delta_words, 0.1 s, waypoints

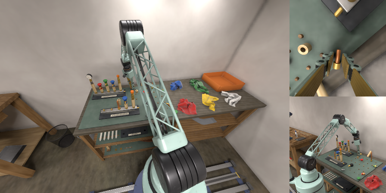R -167 723 1017, 9 99 9, -73 0 68, 29. Base. Head -45 41. Camera 766, 0 66 75, 100 0 0

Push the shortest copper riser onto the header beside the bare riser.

R down 3 away 1 tipaway 0 close 29 B500500500 E505499
